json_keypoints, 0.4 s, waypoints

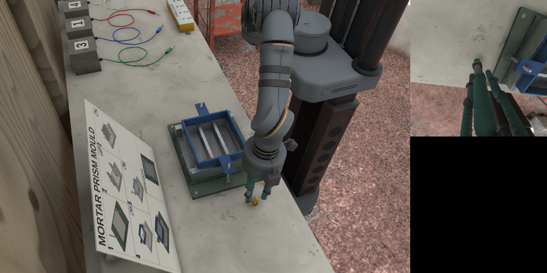R 373 379 60, 0 0 -100, 83 -56 0, 37. Base. Camera 670 805 894, -21 -61 -77, -95 31 1
{"arm": {"points": [373.6, 379.1, 180.2, 350.0, 394.8, 60.2, 396.8, 363.2, 60.2]}, "base": [0.0, 0.0, 0.000]}

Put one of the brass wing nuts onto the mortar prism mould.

{"arm": {"points": [355.0, 360.2, 151.6, 338.8, 373.0, 31.6, 372.7, 348.3, 31.7]}, "base": [0.0, 0.2, 0.000]}
